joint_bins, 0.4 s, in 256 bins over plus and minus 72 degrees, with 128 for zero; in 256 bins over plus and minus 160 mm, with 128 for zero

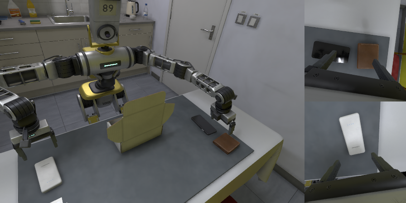R joints 101 85 -96 112 -87 94 -158, 360 -401 846, 0 0 -100, 9 -100 0, 94. L joints 89 24 -80 33 62 -95 90, 625 370 851, 4 34 -94, 99 -12 0, 110. Torso joints 274. Base. Camera 912 -298 1412, -64 48 -59, 55 83 8

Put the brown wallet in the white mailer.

128 128 128 128 128 128 128 218 128 128 128 128 128 128 128 255 128 133 128 128
